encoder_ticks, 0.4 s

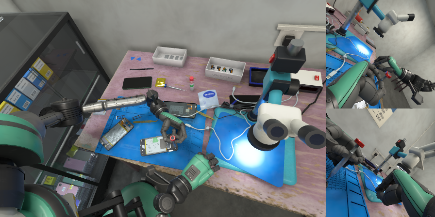R joints 24 21 -62 106 -42 -53 67, 494 46 50, 61 10 -79, 76 24 61, 0, tips 13 40 123, 21 48 125, 4 50 125, -12 51 122, -28 53 109. L joints 21 44 -29 79 134 -72 -17, 414 143 81, -54 -83 -14, -84 55 2, 0, tips 19 -38 106, 19 -54 107, 7 -45 63, -10 -43 56, -22 -41 51. Torso joints 245. Camera 362 -77 694, 13 52 -84, 88 -45 -15
2322,2285,1347,3253,1575,1441,2811,0,13,40,123,21,48,125,4,50,125,-12,51,122,-28,53,109,2287,2547,1714,2952,3572,1232,1857,0,19,-38,106,19,-54,107,7,-45,63,-10,-43,56,-22,-41,51,245

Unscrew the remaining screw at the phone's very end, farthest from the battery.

2323,2284,1347,3251,1575,1441,2811,0,15,42,123,21,51,125,4,50,125,-12,51,122,-28,53,109,2143,2590,1782,3080,3616,1425,1847,0,19,-53,97,22,-40,96,7,-45,63,-11,-43,56,-21,-41,52,245
